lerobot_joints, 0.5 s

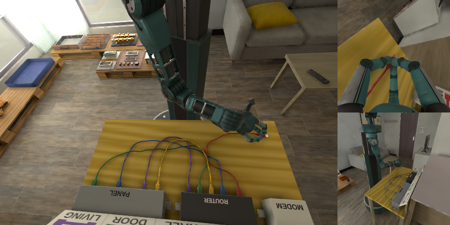R joints -81 9 95 44 -96 21, 17 472 57, -30 73 -61, 69 61 39, 5, tips 0 -14 152, 2 1 150, -14 8 152. Torso joints 616. Base. Camera 454 368 684, -42 -39 -82, -57 82 -10
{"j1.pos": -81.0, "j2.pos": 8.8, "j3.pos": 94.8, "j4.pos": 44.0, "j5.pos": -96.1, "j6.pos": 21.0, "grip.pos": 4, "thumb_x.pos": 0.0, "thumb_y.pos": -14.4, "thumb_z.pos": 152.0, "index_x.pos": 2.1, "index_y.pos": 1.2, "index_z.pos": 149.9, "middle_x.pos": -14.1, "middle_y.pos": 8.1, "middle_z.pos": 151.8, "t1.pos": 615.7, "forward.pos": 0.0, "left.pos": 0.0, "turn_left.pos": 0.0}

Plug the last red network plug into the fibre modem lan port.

{"j1.pos": -87.0, "j2.pos": 6.6, "j3.pos": 103.1, "j4.pos": 30.2, "j5.pos": -75.1, "j6.pos": 52.9, "grip.pos": 0, "thumb_x.pos": 0.0, "thumb_y.pos": -7.4, "thumb_z.pos": 148.0, "index_x.pos": 0.1, "index_y.pos": 0.2, "index_z.pos": 147.9, "middle_x.pos": -4.1, "middle_y.pos": 1.1, "middle_z.pos": 145.8, "t1.pos": 615.7, "forward.pos": 0.0, "left.pos": 0.0, "turn_left.pos": 0.0}
